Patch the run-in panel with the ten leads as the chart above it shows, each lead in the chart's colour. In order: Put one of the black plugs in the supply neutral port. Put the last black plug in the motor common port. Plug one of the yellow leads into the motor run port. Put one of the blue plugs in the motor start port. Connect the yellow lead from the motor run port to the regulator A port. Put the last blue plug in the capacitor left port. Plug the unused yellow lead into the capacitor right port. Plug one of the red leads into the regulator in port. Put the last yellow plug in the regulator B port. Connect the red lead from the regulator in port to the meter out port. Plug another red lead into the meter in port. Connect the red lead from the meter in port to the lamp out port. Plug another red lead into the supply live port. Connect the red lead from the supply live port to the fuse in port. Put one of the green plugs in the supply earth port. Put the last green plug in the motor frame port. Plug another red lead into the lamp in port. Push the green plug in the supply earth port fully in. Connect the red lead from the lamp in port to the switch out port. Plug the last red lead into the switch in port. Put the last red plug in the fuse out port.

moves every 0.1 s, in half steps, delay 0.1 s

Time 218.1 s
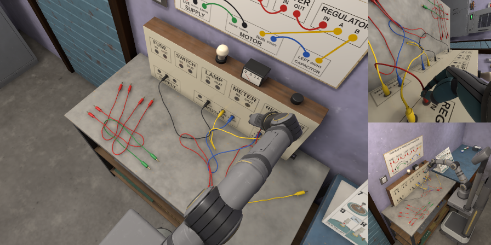C560 R565686356552577536422526557000t515533604i515545605m505537555e511624270

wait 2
R512504507t502530484i505471482m500501499
R512508509t502531483i506470481
R514508509
R516508509
R515508511
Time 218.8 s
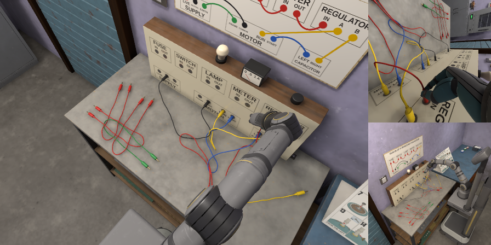C560 R565686356552577536422526557000t515533604i514545605m505538553e511625271

hold
R515506511
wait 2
R514508509t501528485i505473484
Rt500524489i504478489
Rt500519492i503482492m500500501
Rt499514495i502487495m500499502
Rt498511496i501490496m500499503
Rt498512496i501488496
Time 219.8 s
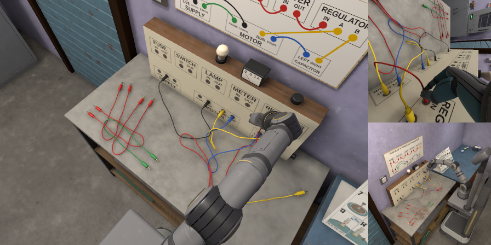C560 R565686357552577536422526557000t516532604i515546606m505537554e511625271

Rt498513495i501487495m500500502
hold
Rt498508497i501493497m500500502
R512506505t499504499i500497499m500500501
R504502498t500501500i500500501m500500499
R500502494t500499500i500501500
R500500494t500498500i500501500
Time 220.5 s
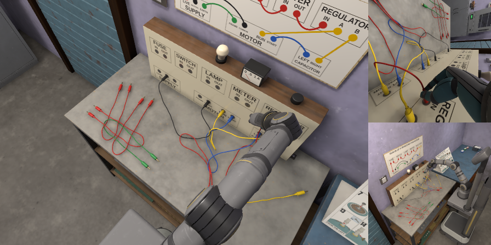C560 R565686356552577536422526557000t515531605i514546606m505537557e511625271

R496490492t500498500i500502499
R489468484t500497500i499502500
R494456460504506500500t499492500i499509499m500500502
R508454426508516502500t499491500i499511500m500500504
R535482398510526504500t498493500m500500504
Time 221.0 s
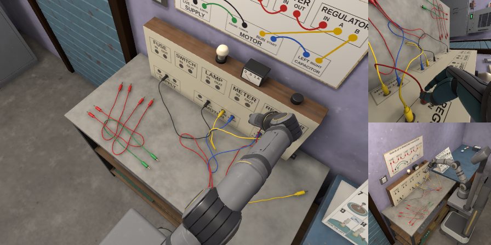C560 R564683354553577536423526558003t515527605i513550606m505537556e509621268

R561520389512534505500i500505500m500500504
R577556392514538505500i500501500
R587576398516540505500
R589584398516542505500m500500501e536516464
R591586398516544505500m500500501
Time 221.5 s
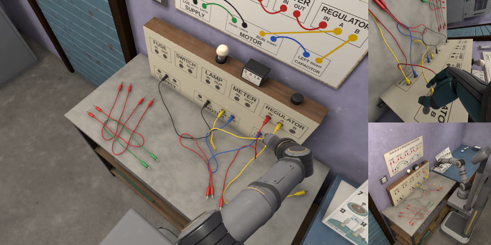C560 R575686334558575531436518575015t513521605i513559605m505537561e508616257

R589590402516544505500
R588596408516544505500
R578606420514540503500
R567618435512536503500e573574444
R554620453510532504500e578594418
